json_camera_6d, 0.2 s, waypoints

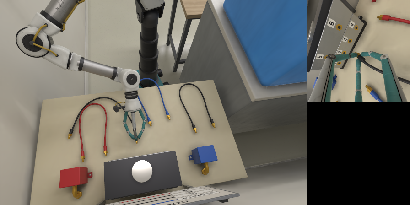R -87 171 791, 6 95 30, -11 -29 95, 14, tips 0 -12 199, 13 7 200, -13 6 199. Base. Camera 1716, 5 -40 -91
{"arm": {"position": [-0.087, 0.171, 0.791], "rotation": [-0.992, 0.094, -0.089, -0.113, -0.290, 0.950], "gripper": 0.014, "thumb": [0.000, -0.012, 0.199], "index": [0.013, 0.007, 0.200], "middle": [-0.013, 0.006, 0.199]}, "base": [0.000, 0.000, 0.000]}

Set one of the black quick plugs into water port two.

{"arm": {"position": [-0.043, 0.190, 0.784], "rotation": [-0.987, 0.121, -0.102, -0.132, -0.274, 0.953], "gripper": 0.001, "thumb": [0.000, -0.011, 0.198], "index": [0.007, 0.005, 0.198], "middle": [-0.008, 0.005, 0.198]}, "base": [0.000, 0.000, 0.000]}
